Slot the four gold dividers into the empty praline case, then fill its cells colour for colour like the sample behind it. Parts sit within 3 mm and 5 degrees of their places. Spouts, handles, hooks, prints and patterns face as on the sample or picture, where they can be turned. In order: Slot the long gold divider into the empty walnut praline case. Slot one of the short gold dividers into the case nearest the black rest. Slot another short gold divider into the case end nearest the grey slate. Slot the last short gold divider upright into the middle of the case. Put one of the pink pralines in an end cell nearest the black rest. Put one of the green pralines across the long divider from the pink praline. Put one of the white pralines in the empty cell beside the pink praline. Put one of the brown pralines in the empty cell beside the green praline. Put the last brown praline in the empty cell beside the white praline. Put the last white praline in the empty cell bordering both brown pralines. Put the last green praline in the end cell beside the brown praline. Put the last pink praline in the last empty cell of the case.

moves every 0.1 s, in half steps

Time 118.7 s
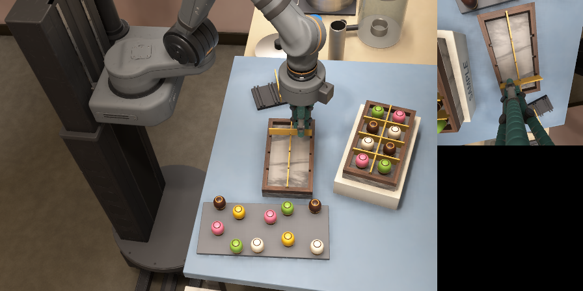C553 R524760449499600500408499461008e485651476

R500516500
R500516500
R500518500
R500518500
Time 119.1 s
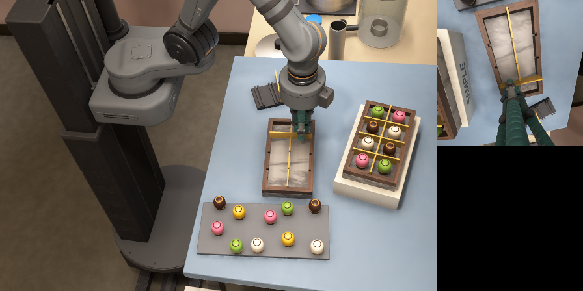C553 R524763449499600500408499461008e487652475

R500514500
hold
R500502500
hold
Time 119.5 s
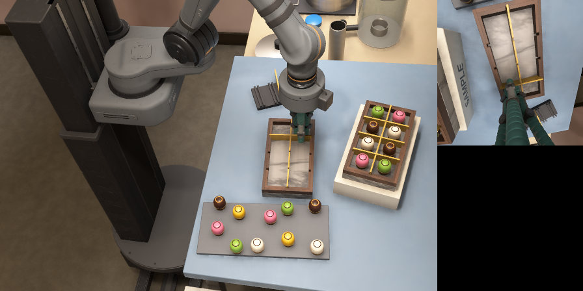C553 R524765450499600500408499461008e487652474

hold
R500502500500500500510
R500502500500500500506
hold
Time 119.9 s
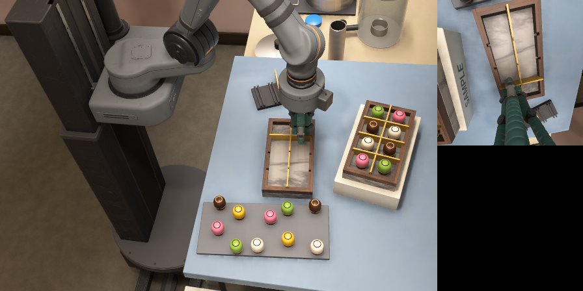C553 R524766450499600500408499461015e487652474

hold
hold
hold
R500488500
R500474500
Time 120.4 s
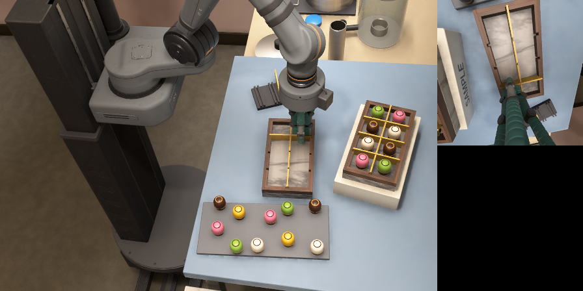C553 R524764450499600500408499461014e487652474

R500458506500506500500
R500452512500512500504
R499464524500522500500
R497484534500530500500
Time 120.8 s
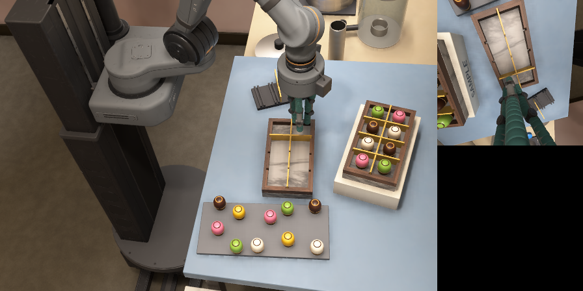C553 R524756453500600500404500473018e482649479

R497496538500534502500
R499500538500536502500
R497500538502536500500
R497500538500534500500
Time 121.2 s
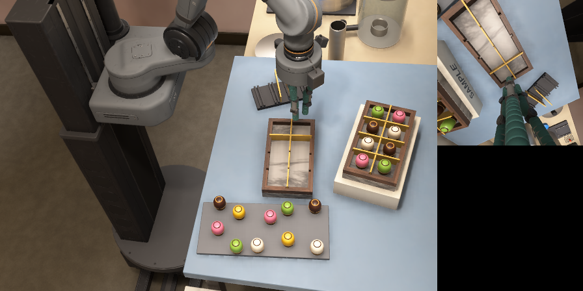C553 R523756461499600500400499499018e481649485

R497500538500534500500
R499500538500534500500
R499500536500534500500
R497500538500536500500
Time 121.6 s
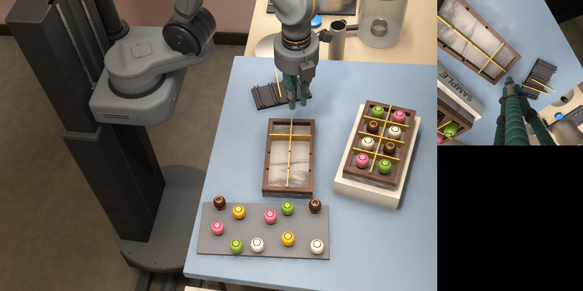C553 R523755469499600500403499524018e479648490

R497500538500536500500
R497500538500534500500
R497500538500534500500
R499500538500534500500
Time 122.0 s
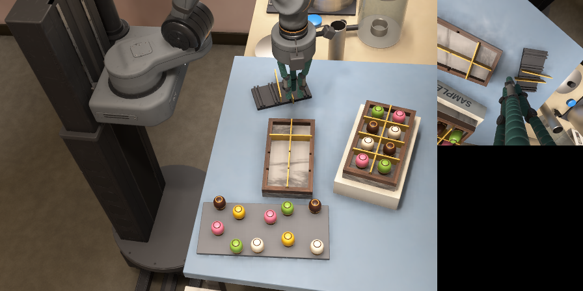C553 R522755478500600500413500549018e477648496

R499500538500534500500
R497500536500536500500
R497502534500534498500
R499504532500530498500
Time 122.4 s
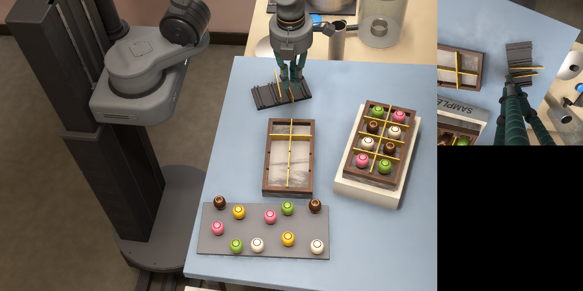C553 R521756484500600500426500567018e475648501

R499510524502520500500
R500514512502510502500
R500510502500504500500
hold
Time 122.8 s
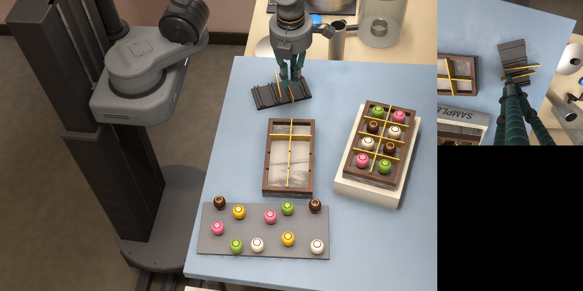C553 R522758488500600500434500575018e476648502

hold
R500500500
hold
hold
hold
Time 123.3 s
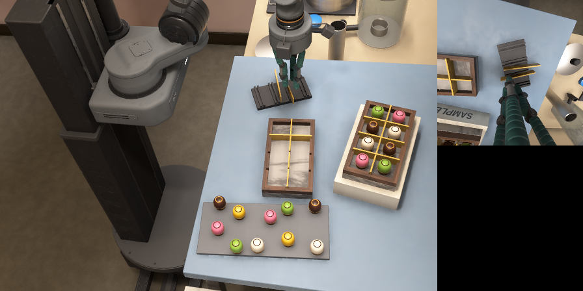C553 R521758488500600500434500575018e476648503

R500508500
R502518500
R502526500
R502530500
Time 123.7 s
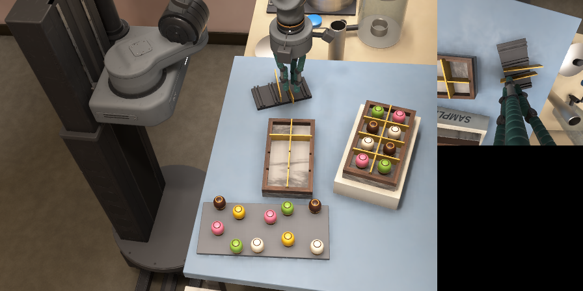C553 R522762488500600500434500575018e478649502

R500528500
R500526500
R500520500
R500514500
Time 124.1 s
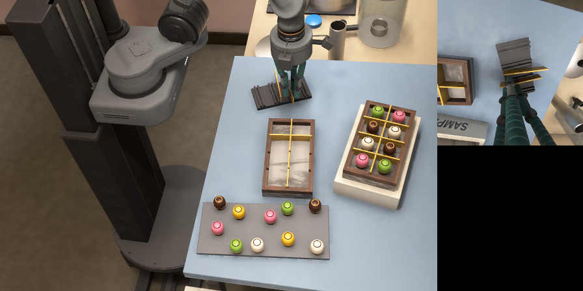C553 R522767488500600500433500575018e482650501

R500508500
hold
R500500500500498500500
R500498500500498500482
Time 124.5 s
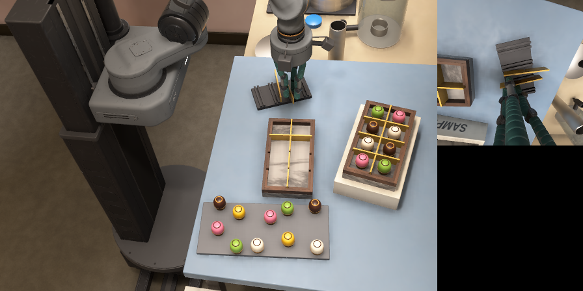C553 R522768488500600500433500574018e483651501

hold
R500500500
hold
hold
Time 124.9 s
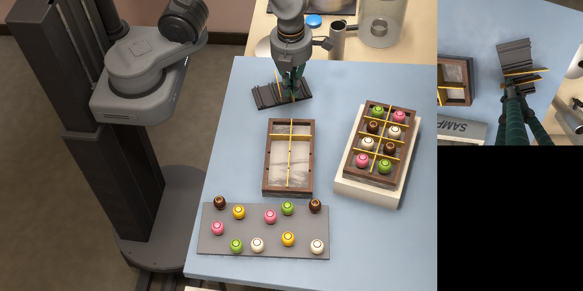C553 R522768488500600500433500574009e483651501

hold
hold
hold
hold
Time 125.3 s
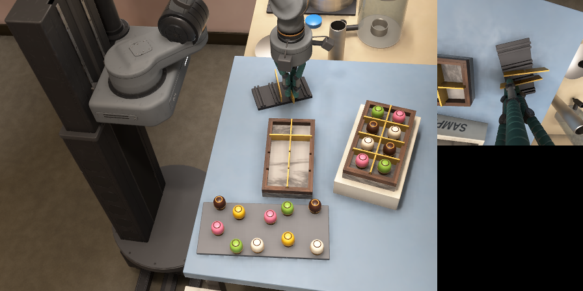C553 R522768488500600500433500574008e483651501

hold
hold
R500488500
R500470500
R498448496500498500500
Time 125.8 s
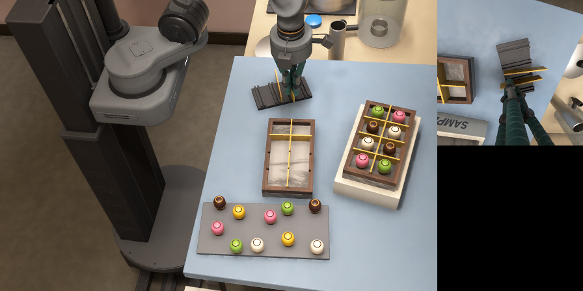C553 R522766488500600500433500574007e481650501

R500434490500494500500
R501442476500484502500
R501462460500472502500
R502484450502466502500
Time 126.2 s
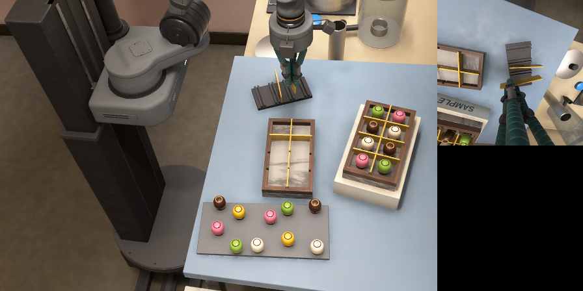C553 R522754484500600499427501568007e474647500

R500494446502464500500
R500500448500464500500
R502500448498464500500
R502500448498464500500
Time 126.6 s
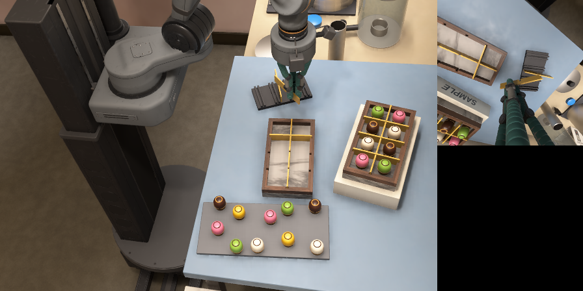C553 R522752472500600500410500543007e476647493

R502500448500464500500
R500500448500464500500
R500500450500464500500
R502500450500464500500
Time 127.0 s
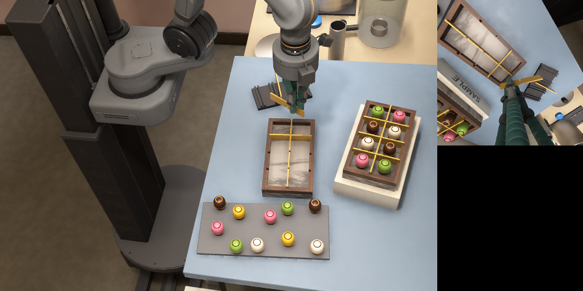C553 R522752462500600500402500521007e478648486

R502500450500464500500
R502500448498464500500
R500500448498464498500
R500500448500464498500
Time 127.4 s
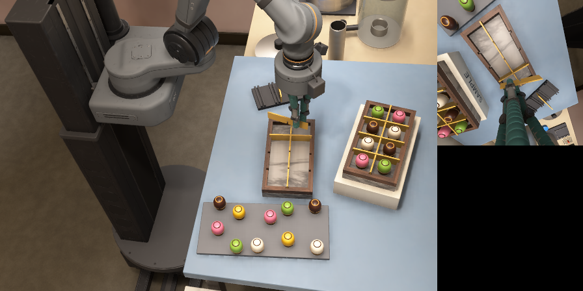C553 R522753449500600500400500490007e480649479

R502502448500464500500
R502506452500466500500
R501512456500470500500
R501518472500480500500
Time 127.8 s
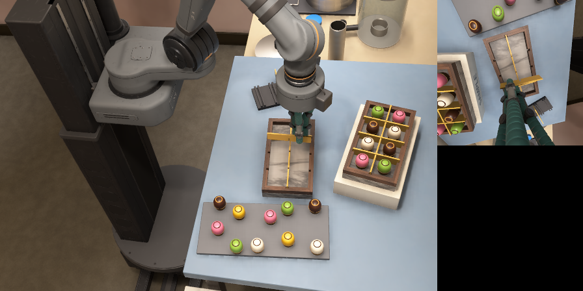C553 R522754439500600500406500466007e482650470

R500520488
R500518498498498500500
R500514500
R500510500
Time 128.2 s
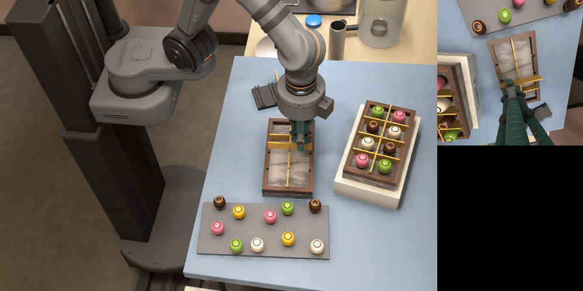C553 R522758437500600500408500462007e484651468

R500506500
hold
hold
hold
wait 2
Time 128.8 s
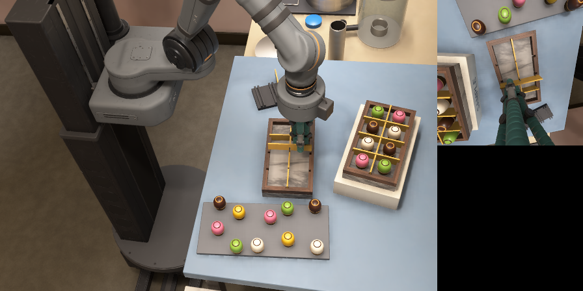C553 R522759437500600500408500462007e484651468

R500504500
R498510500
R498514502
R500514502
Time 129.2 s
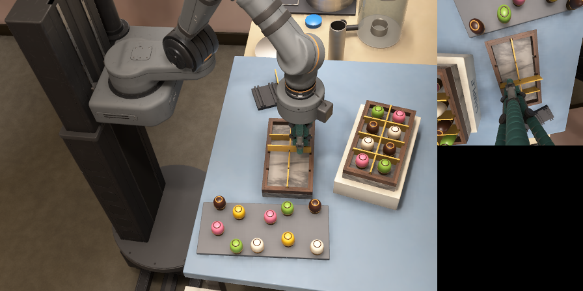C553 R522761438500600500408500462007e485652468

R500512500
R500514500
R500514500
R500514500
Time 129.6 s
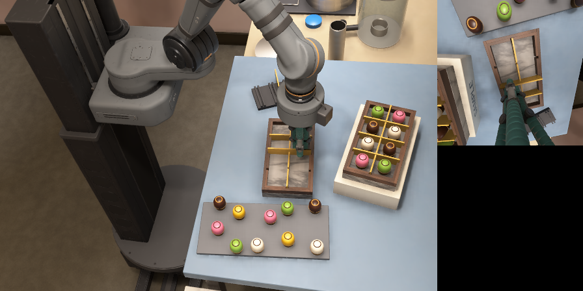C553 R522764437500600500408500462007e486652467

R500512500
R500510500
R500506500
hold
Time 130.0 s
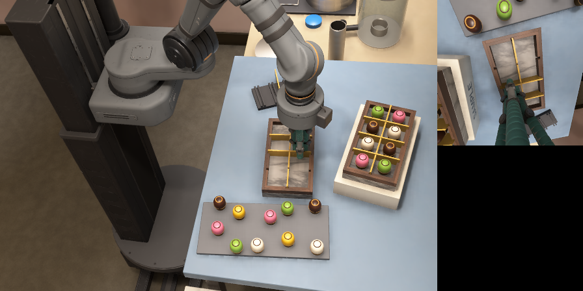C553 R522765437500600500407500462007e487653466

hold
R500502500502498500510
R500502500502498500506
R500502500500500500500
hold
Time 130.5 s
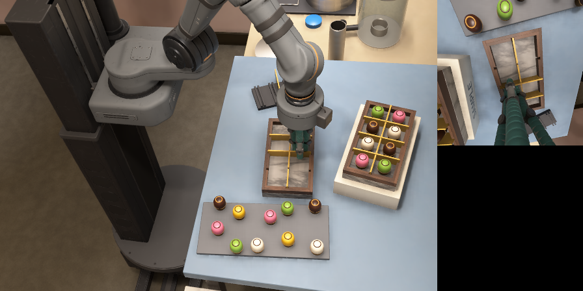C553 R522765437500600500408500461012e487653466

hold
hold
R500488500
R500474502500502502500
